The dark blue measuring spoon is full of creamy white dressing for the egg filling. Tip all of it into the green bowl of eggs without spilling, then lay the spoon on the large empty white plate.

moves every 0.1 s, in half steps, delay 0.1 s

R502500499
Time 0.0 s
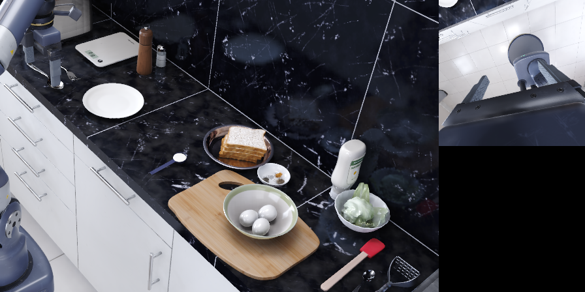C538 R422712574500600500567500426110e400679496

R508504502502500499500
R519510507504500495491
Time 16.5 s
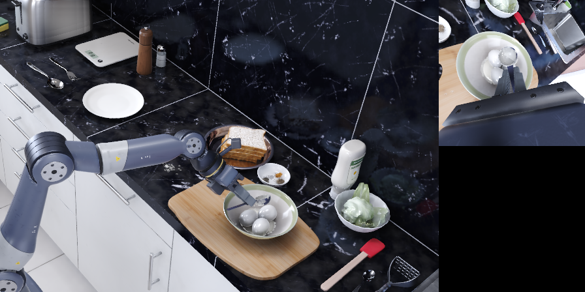C538 R557780550573568491529457415012e436733522

R452500572564544510500
R439498586543528507500
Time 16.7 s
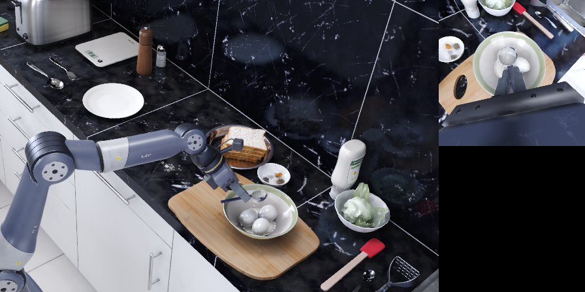C538 R552780557569573497514483402012e435733523

R431498588525510505500
R427498589514494503500
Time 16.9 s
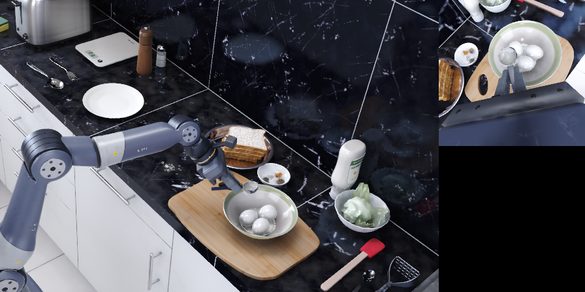C538 R545780566567575501506496400012e431732524

R427498586504484502500
R426498587500480500500
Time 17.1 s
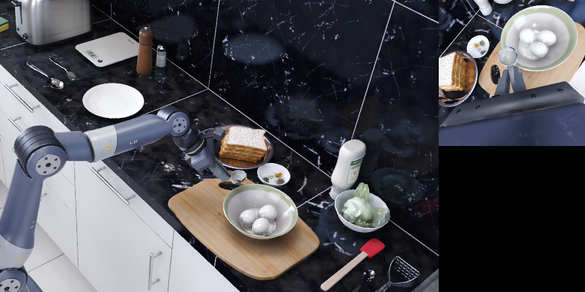C538 R537780576566575507510500400012e428731525

R426500587500480500500
R427498586501480502500
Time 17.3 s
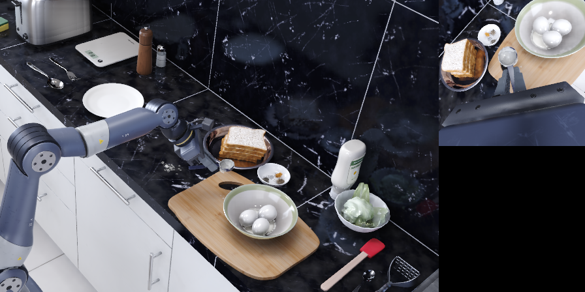C538 R529780586565575511517500401012e425730526

R430500587501480502500
R428498588500480500500
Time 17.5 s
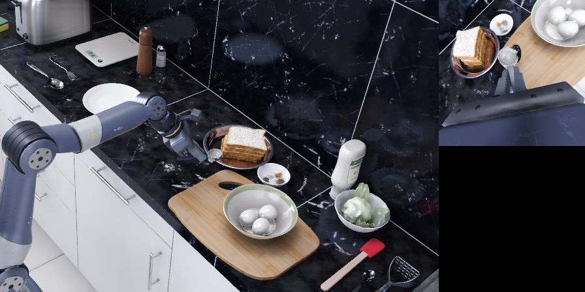C538 R521780596564575516524500403012e423730527

R428498588500480500500
R430498587500480500500
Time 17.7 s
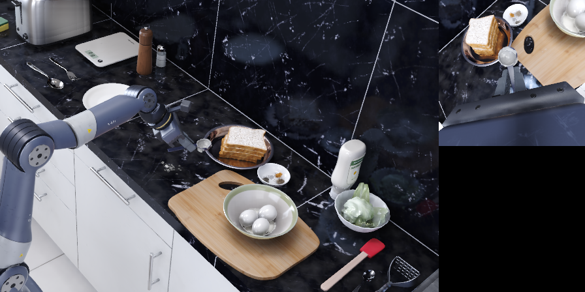C538 R513779605563575520531500405012e421730529

R430500587500480500500
R428500588501480502500
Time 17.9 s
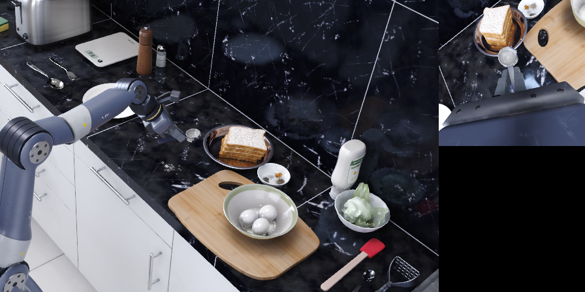C538 R505780615561575525538500408012e420731532

R430498587503480501500
R430498587502480499500
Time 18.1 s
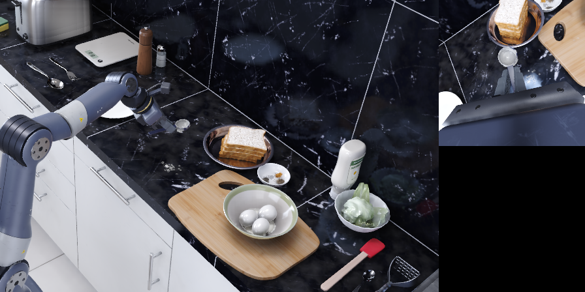C538 R498780625559575529545500411012e419732535

R430498587500480500500
R430498587500480500500
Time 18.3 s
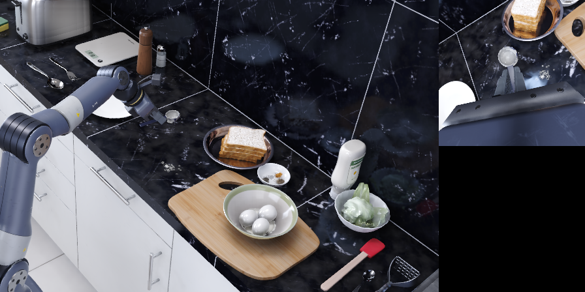C538 R490779635557575534551500414012e419733540

R430500587502482499500
R430506589503480498500
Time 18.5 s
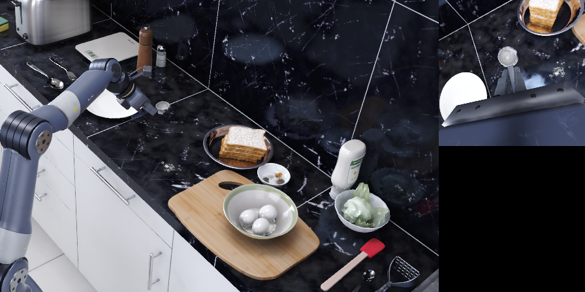C538 R482779644554575538557500418012e418735545

R431514588505480497500
R431528588505484497500
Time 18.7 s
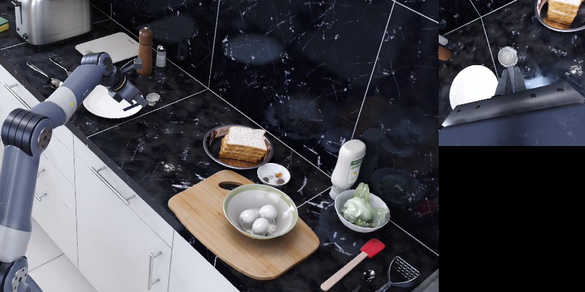C538 R474781654552574542563500423012e417737550

R431540588503488498500
R433550584503490498500
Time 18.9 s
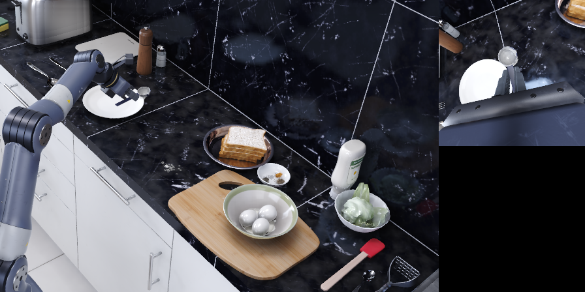C538 R467784664551573546567500426012e415741557

R440552576503492498500
R450552562
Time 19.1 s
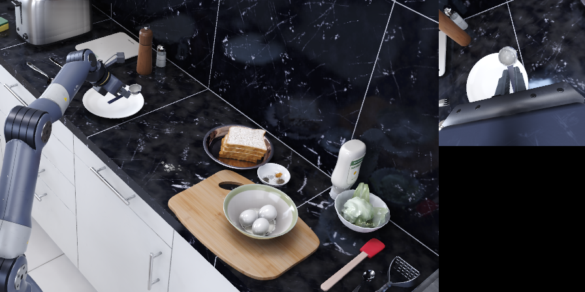C538 R461789671550572548569500428012e415743560

R463548546
R479538526
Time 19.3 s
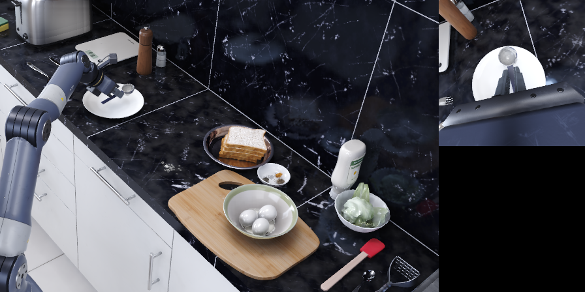C538 R454796680549572549570500429012e412749568

R491526511
R497518502
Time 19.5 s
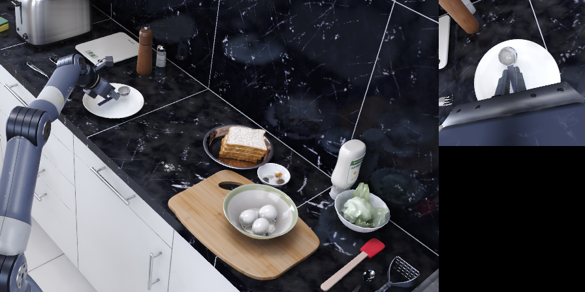C538 R452800682549572549570500429012e412751570

R499514498
R501508497
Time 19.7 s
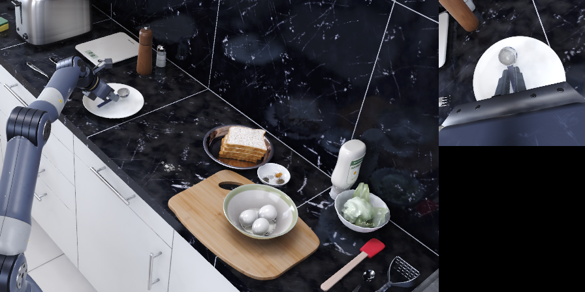C538 R452802683549572549570500429012e412751570

R501504497
R501502497
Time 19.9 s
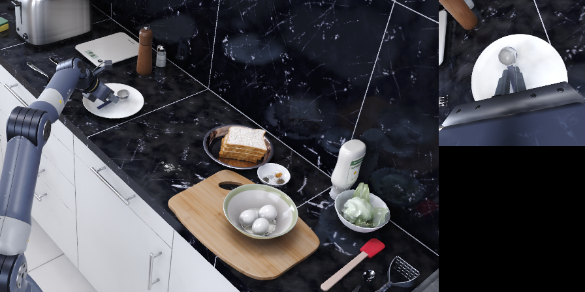C538 R452803683549572549571500429012e412751570

hold
hold
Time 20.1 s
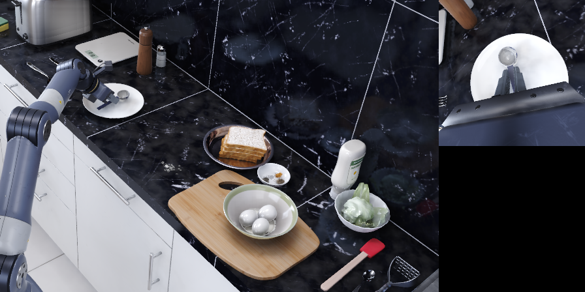C538 R452804683549572549570500429012e412751570

hold
hold
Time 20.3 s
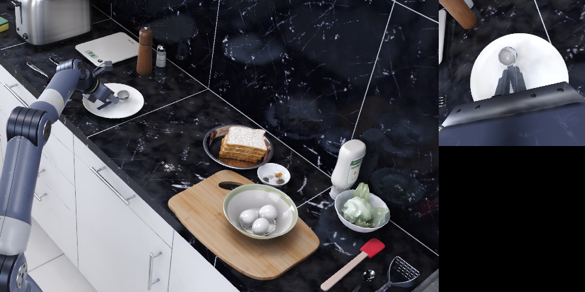C538 R452804683549572549570500429012e412751570

hold
R501496497
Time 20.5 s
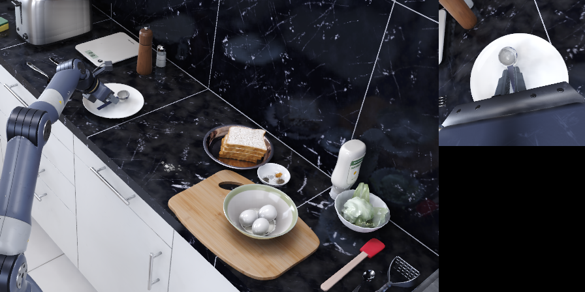C538 R452804683549572549570500429012e412751570

hold
hold
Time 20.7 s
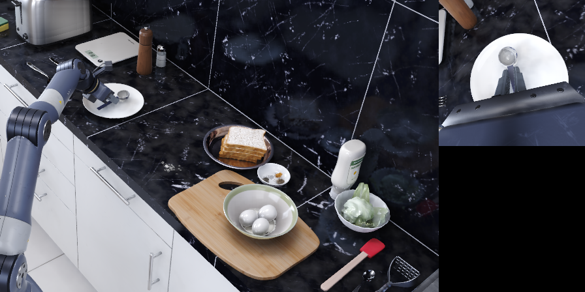C538 R452804683549572549570500429012e412751570

hold
R501498497500500500519
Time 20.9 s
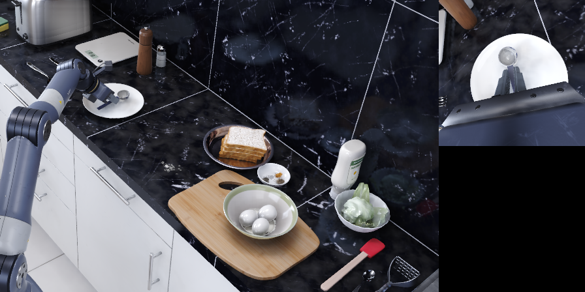C538 R452804683549572549570500429012e412751570

hold
hold
